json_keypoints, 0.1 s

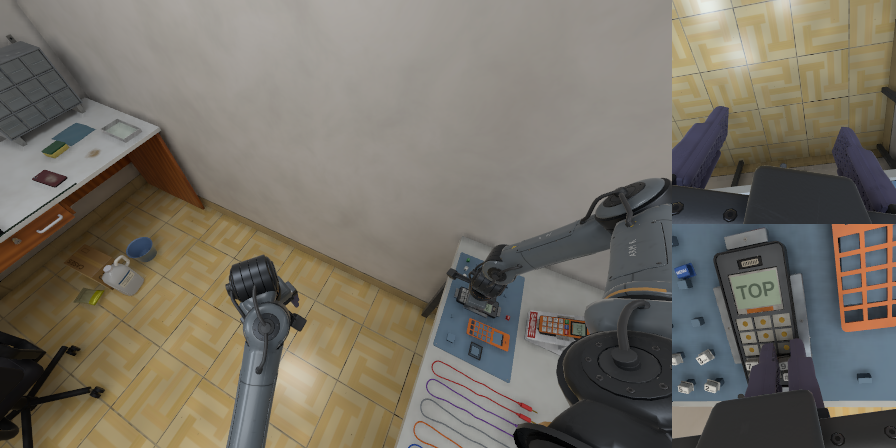R 151 -595 834, -5 -20 -98, -35 92 -17, 12. L 456 -81 1074, 0 0 -100, 0 -100 0, 94. Base. Camera 213 -49 1730, 43 -39 -82, -68 -74 0
{"right": {"points": [156.9, -570.4, 951.4, 156.4, -609.4, 836.8, 144.9, -579.6, 831.3]}, "left": {"points": [456.1, -80.6, 1193.8, 456.1, -137.6, 1073.8, 456.1, -23.6, 1073.8]}, "base": [0.0, 0.0, 0.000]}

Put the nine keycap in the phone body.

{"right": {"points": [156.9, -569.5, 949.6, 155.9, -607.0, 834.7, 145.6, -580.2, 829.7]}, "left": {"points": [456.2, -80.7, 1193.9, 456.2, -137.7, 1073.9, 456.2, -23.7, 1073.9]}, "base": [0.1, 0.1, 0.000]}
